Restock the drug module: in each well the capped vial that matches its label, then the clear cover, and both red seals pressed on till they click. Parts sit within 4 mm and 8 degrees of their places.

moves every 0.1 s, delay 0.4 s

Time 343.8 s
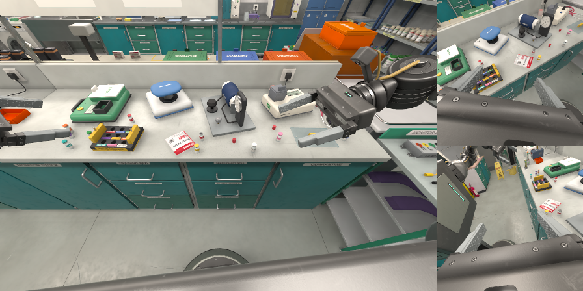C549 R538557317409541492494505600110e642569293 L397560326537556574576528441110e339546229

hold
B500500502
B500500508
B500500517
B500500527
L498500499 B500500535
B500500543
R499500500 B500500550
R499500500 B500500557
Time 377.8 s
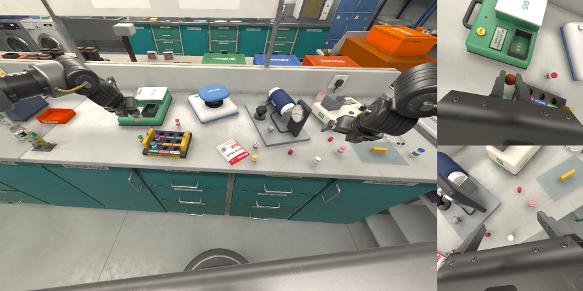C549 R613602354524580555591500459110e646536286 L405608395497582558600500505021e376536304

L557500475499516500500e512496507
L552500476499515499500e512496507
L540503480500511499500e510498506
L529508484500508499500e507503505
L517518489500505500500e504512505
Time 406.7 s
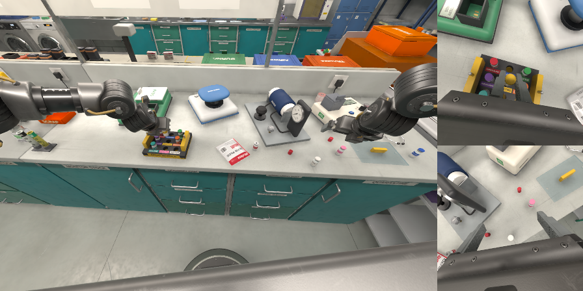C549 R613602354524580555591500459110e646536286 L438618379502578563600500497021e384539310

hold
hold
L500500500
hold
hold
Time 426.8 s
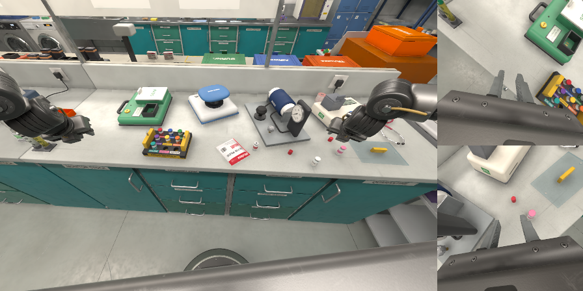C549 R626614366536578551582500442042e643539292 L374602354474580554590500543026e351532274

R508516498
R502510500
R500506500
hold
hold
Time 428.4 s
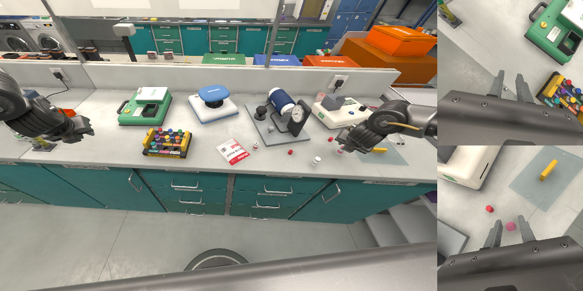C549 R641630364543578546573500432034e646547290 L374602354474580554590500543026e351532273

R500499500500500501481
hold
hold
hold
hold
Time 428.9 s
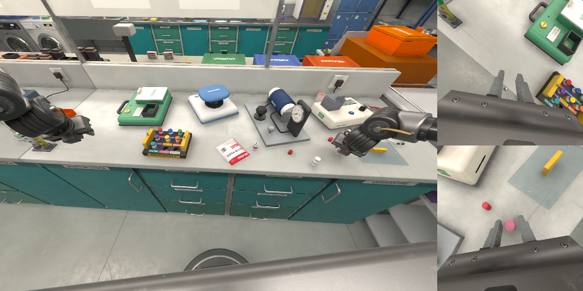C549 R641635365543578546573500432034e645549291 L374602354474580554590500543026e351532274

hold
R500500500500500499493
R500500500500500499504
R500500500500500500500
hold
hold
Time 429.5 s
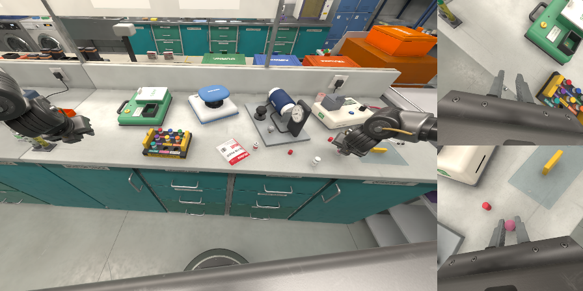C549 R641635365543578546573500432021e645548290 L374602354474580554590500543026e351532274

hold
hold
R500490500
R500477500
R499459500
R499448499
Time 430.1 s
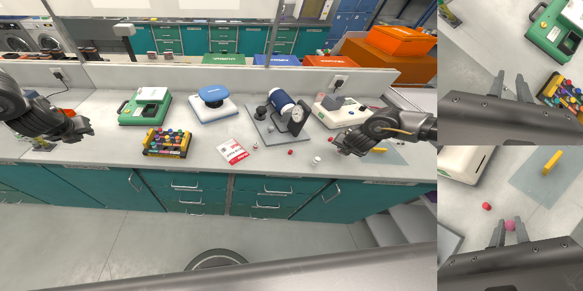C549 R641635365543578546573500432021e645548291 L374602354474580554590500543026e351532274

R495442501500499500500
R491443503500498500500
R482456505500496499500
R473472507499494499500e491479511
R460487510499491499500e486481519
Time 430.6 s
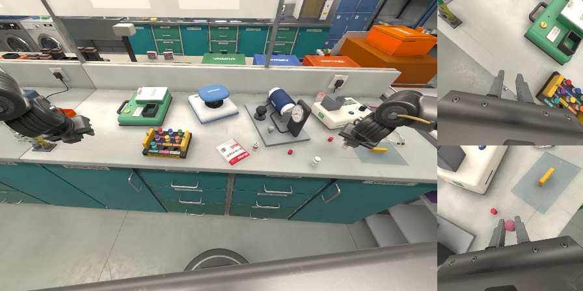C549 R641619365542578546573501432021e646545288 L374602354474580554590500543026e351532274

R449495512500488500500e483484523
R440500512500486500500e481488526
R436501511500485501500
R434500510500484501500
R434500508500484501500e472486529
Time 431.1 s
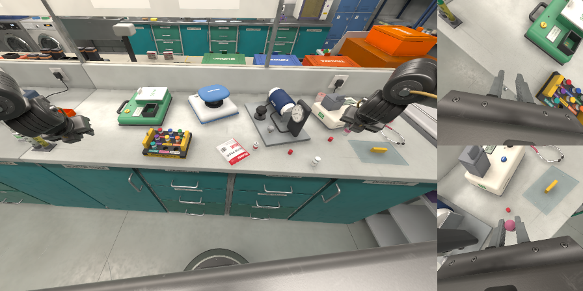C549 R629603368538578550580500439021e644535291 L374601354474580554590500543026e351532274

R435500506500484500500e469481528
R434499506500484500500e466483529
R434500504500484500500e467488527
R433500504500484500500
R434500503500484500500
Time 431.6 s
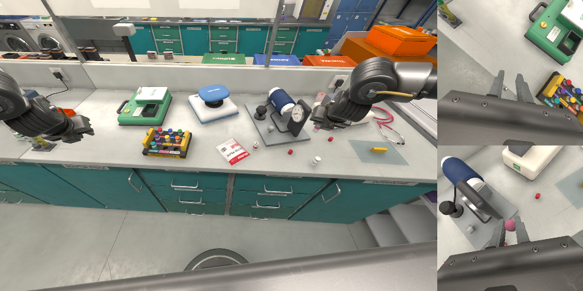C549 R602603372526578557591500458021e633530304 L374601354474580554590500543026e351532274

R433500502500484501500
R434499501500484501500
R434500500500484500500e462496521
R434499500500483500500e461496519
R433500499500483500500e462496517
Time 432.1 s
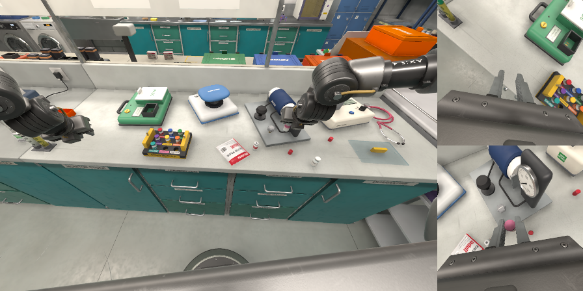C549 R568603374510577562599500485021e616524317 L374602354474580554590500543026e351532274

R434500499500484501500e463503516
R435500498500484501500e464508515
R435499498500484500500
R435499497500483500500
R433499497500483500500
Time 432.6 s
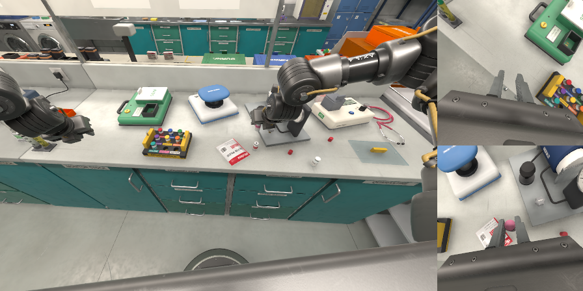C549 R536604374493578563599500512021e598523327 L374602354474580554590500543026e351532274

R434500496500484501500
R434500496500484501500
R435499496500484501500e460504505
R435499495500484500500
R436499495501484500500
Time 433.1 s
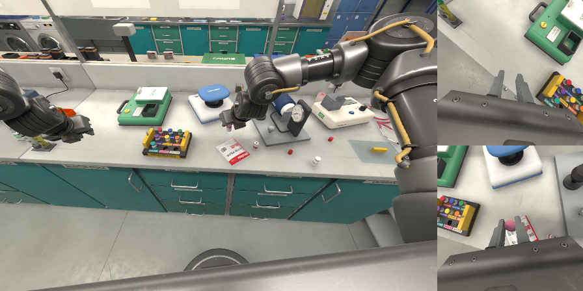C549 R505603373477578558593500538021e580526333 L374601354474580554590500543026e351532274

R435500494501484500500
R435500494500484501500
R435499494500484501500
R437499494500485501500
R443502494500487500500e457507492
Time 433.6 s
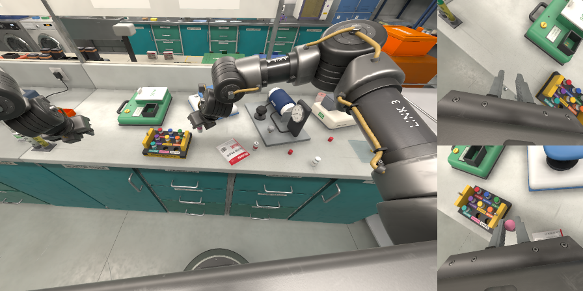C549 R474603371462578550580500560021e561529335 L374602354474580554590500543026e351532274

R451507495500489500500e461507491
R463513496501491500500
R474520498501493501500
R484526499500496501500
R492531500
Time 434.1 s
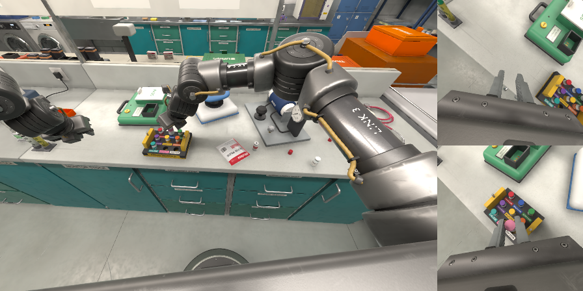C549 R445604368451578539563500578021e540533333 L374602354474580554590500543026e351532274

R497532500500499500500
R499532499
R500526499
R500518499
R501510500
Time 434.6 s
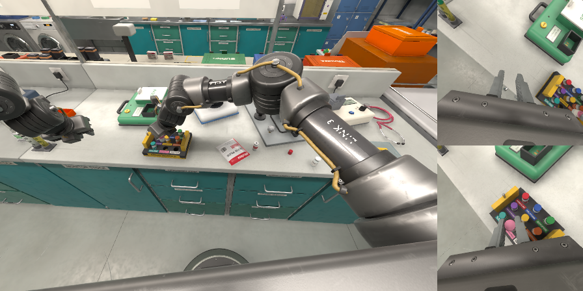C549 R435614367448578535556500583021e529541331 L374602354474580554590500543026e351532274

R501506500
hold
hold
R500500500
hold
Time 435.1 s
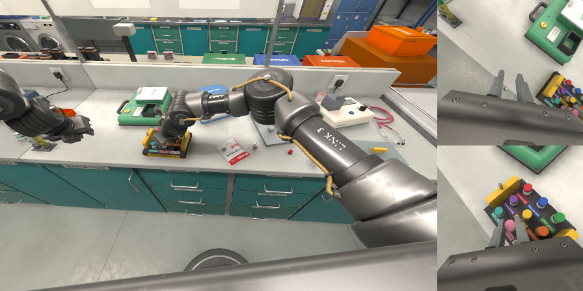C549 R434625367448578535556500583021e528549331 L374602354474580554590500543026e351532274

hold
R500501500
R500503500
R500505500
R501506500
R501507499
R501507499
R500507500
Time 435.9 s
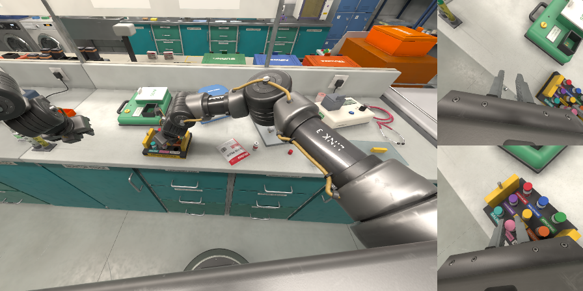C549 R434626367448578535556500583021e528550331 L374602354474580554590500543026e351532274

R500506500
R500506500
R500506500
R500506500
R500506500500500500510
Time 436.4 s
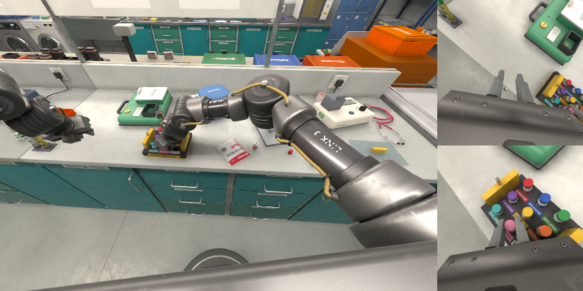C549 R434629367448578535556500583021e528552331 L374602354474580554590500543026e351532274

R501504500500500500505
hold
hold
hold
hold
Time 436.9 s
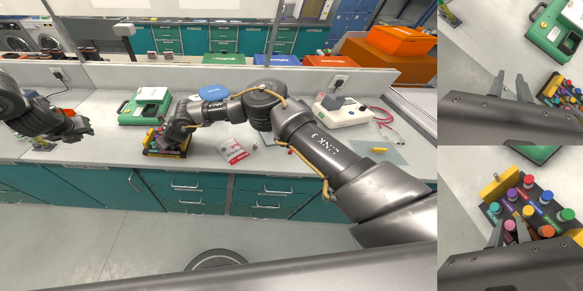C549 R434632367448578535556500583025e527554331 L374602354474580554590500543026e351532274

hold
R500500500
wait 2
R500489499
R501477500
R504461501500501500500
R509455500500502500516
R519460500500505500500
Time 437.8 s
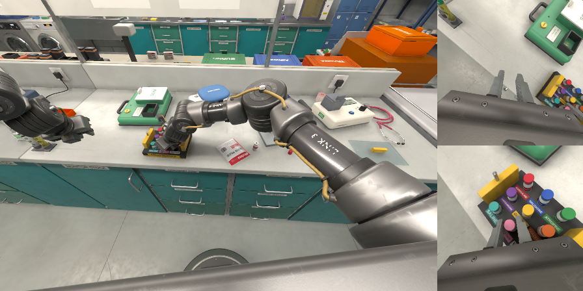C549 R434633367448578535556500583026e527554331 L374602354474580554590500543026e351532274

R530475501499507500500
R545489503499510500500
R556496504499512500500e543487509
R564500503499514499500
R566500502499515499500
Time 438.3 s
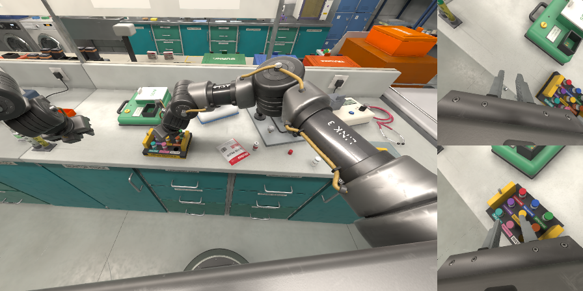C549 R439616367449578537559500581042e532543333 L374602354474580554590500543026e351532274

R567501500499515499500
R567501500499515500500
R566501499499515500500
R566500499499515499500e542490497
R567500497499515499500e541488495
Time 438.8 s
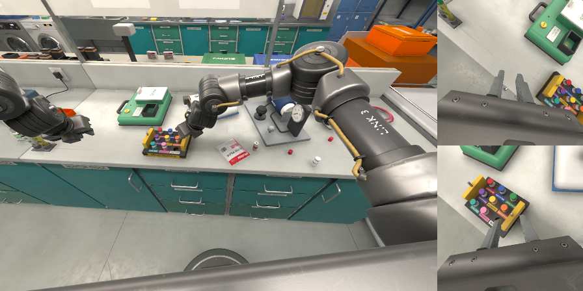C549 R466614368458578546575501567042e551537336 L374601354474580554590500543026e351532273

R566501497499515499500
R566501495499516499500
R567501495499516499500
R567501494499515499500
R566501493499515500500e540494487
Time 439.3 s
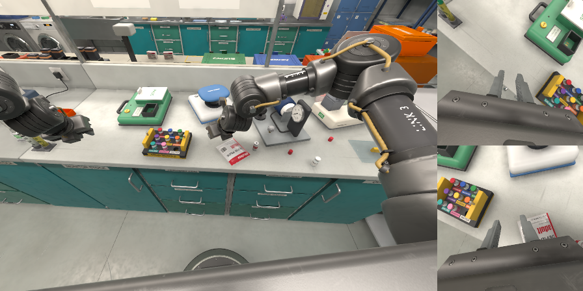C549 R497614368470579554588502547042e572534336 L374602354474580554590500543026e351532273

R566501492499515499500e539492485
R566500491499515499500e538493483
R566500490499516499500e541496481
R566500490499516500500e542498478
R566501489499515500500e542499475
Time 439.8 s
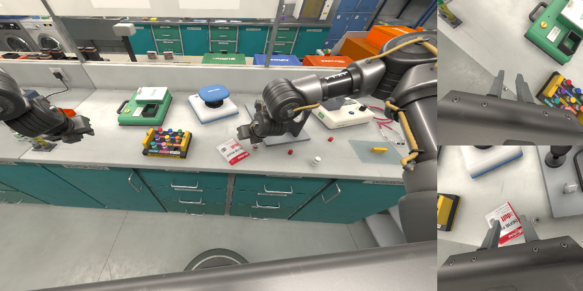C549 R525614365483580558597502526042e592532331 L374602354474580554590500543026e351532273

R566500488499515499500e544500472
R565500486499515499500e542502470
R565500486499515499500e542504467
R564501485499515499500
R563500485499515499500
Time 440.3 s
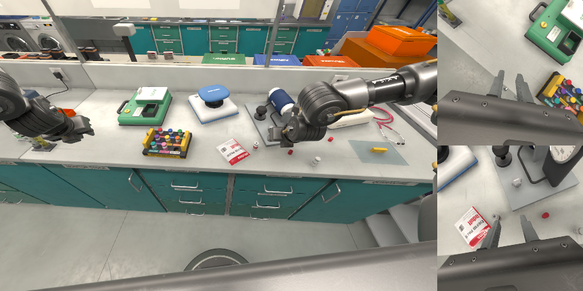C549 R556614361498581559600502501042e612530322 L374602354474580554590500543026e351532273

R560502484499514500500
R553504485499512500500
R541511488499509500500
R528518492500507499500
R515520497500504499500
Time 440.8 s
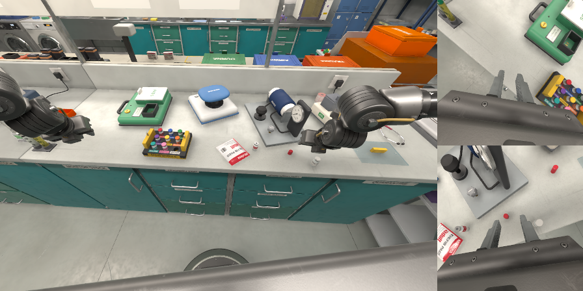C549 R590615354514581556597500475042e632533306 L374602354474580554590500543026e351532274

R506517499
R501511500
R500507499
hold
hold
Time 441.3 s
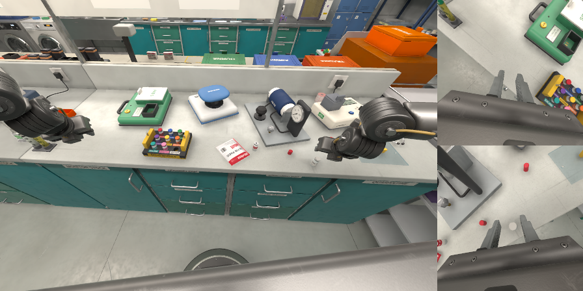C549 R604620350521582554593500464042e643540293 L374602354474580554590500543026e351532274

hold
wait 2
R500507500500500500492e498499503
R499515500
R499521500
R499522499
